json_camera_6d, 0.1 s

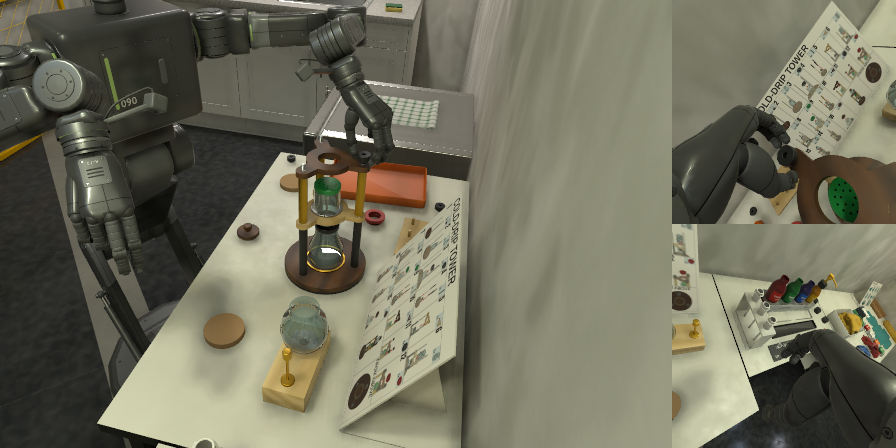R -298 32 697, -4 79 61, 45 56 -69, 69, tips 16 5 124, 21 90 125, 4 89 125, -10 40 66, -21 39 60. L 56 -139 975, -5 79 61, -78 -41 48, 37, tips 11 -20 124, 21 -72 124, 4 -74 126, -10 -40 66, -21 -39 60. Base. Camera 803, 4 -79 -61
{"right": {"position": [-0.298, 0.032, 0.697], "rotation": [0.890, -0.249, 0.381, 0.454, 0.561, -0.693], "gripper": 0.069, "thumb": [0.016, 0.005, 0.124], "index": [0.021, 0.090, 0.125], "middle": [0.004, 0.089, 0.125], "ring": [-0.010, 0.040, 0.066], "little": [-0.021, 0.039, 0.060]}, "left": {"position": [0.056, -0.139, 0.975], "rotation": [-0.630, 0.451, -0.632, -0.775, -0.413, 0.479], "gripper": 0.037, "thumb": [0.011, -0.020, 0.124], "index": [0.021, -0.072, 0.124], "middle": [0.004, -0.074, 0.126], "ring": [-0.010, -0.040, 0.066], "little": [-0.021, -0.039, 0.060]}, "base": [0.000, 0.000, 0.000]}

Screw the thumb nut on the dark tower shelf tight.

{"right": {"position": [-0.298, 0.032, 0.696], "rotation": [0.890, -0.249, 0.382, 0.454, 0.561, -0.693], "gripper": 0.069, "thumb": [0.015, 0.005, 0.124], "index": [0.021, 0.090, 0.125], "middle": [0.004, 0.089, 0.126], "ring": [-0.010, 0.040, 0.066], "little": [-0.021, 0.039, 0.060]}, "left": {"position": [0.057, -0.139, 0.975], "rotation": [-0.617, 0.458, -0.640, -0.786, -0.405, 0.467], "gripper": 0.033, "thumb": [0.015, -0.026, 0.124], "index": [0.023, -0.073, 0.125], "middle": [0.006, -0.071, 0.125], "ring": [-0.010, -0.040, 0.065], "little": [-0.021, -0.039, 0.059]}, "base": [0.000, 0.000, 0.000]}
